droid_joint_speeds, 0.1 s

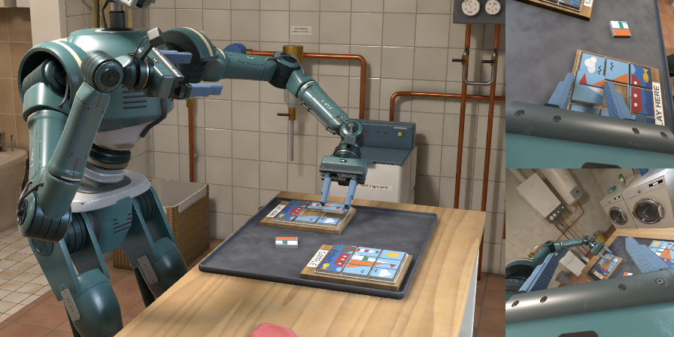R joints 31 33 11 131 -78 77 11, 376 -144 1218, 32 94 -10, 85 -33 -40, 110. L joints 69 72 -97 89 -38 49 -93, 450 294 858, 17 -74 -65, -97 -24 1, 50. Torso joints 402. Base. Camera 1295 -1336 1426, -54 80 -26, 83 56 0

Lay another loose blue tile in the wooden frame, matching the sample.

[0.00, 0.00, 0.00, 0.00, 0.00, 0.00, 0.00, 0.00, 0.00, 0.00, 0.00, 0.00, 0.00, 0.00, 0.00, 0.56, 0.000, 0.000, 0.000, 0.00]
